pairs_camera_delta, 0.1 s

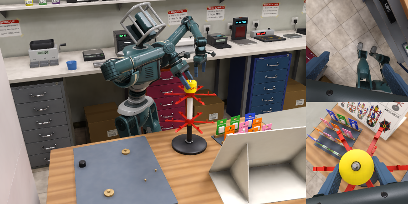R 187 -89 1468, 55 83 9, -45 39 -80, 60. L 317 -197 1970, 3 91 42, -53 37 -76, 110. Base. Camera 907, -3 -91 -42

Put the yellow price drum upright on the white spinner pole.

R: position x=+0 y=+2 z=+1 grip=+13 | L: position x=+0 y=+0 z=+0 | base forward=+0 left=+0 turn_left=+0.0
